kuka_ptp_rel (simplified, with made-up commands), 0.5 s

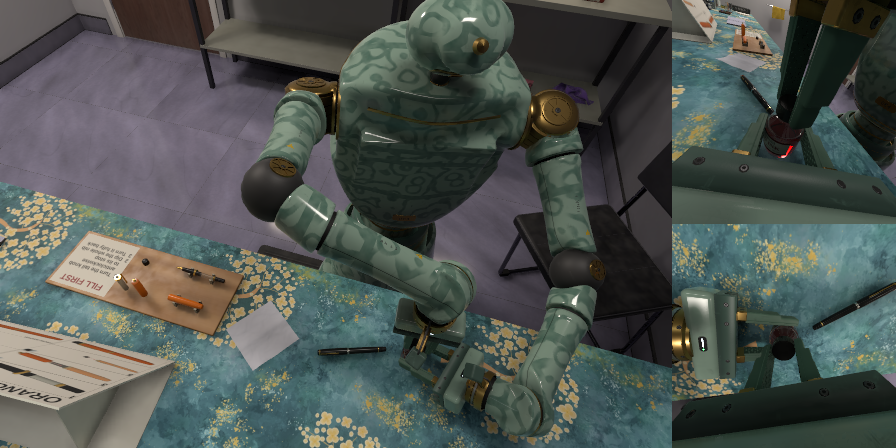R joints 122 10 -112 90 -98 84 -119, 523 0 837, 1 0 -100, -20 -98 0, 29. L joints 77 15 -68 54 -82 105 -130, 523 -3 792, -54 -79 -31, -82 57 -1, 45. Torso joints 174. Base. Camera 813 -162 1563, -62 0 -79, -4 100 3

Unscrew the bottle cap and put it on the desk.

R: PTP_REL {A1 1.31, A2 -0.56, A3 -1.17, A4 -0.20, A5 2.02, A6 -0.66, A7 -42.17}
R: GRIP(23.2)
L: PTP_REL {A1 -0.02, A2 0.04, A3 0.02, A4 0.12, A5 0.00, A6 -0.06, A7 0.08}
L: GRIP(36.0)
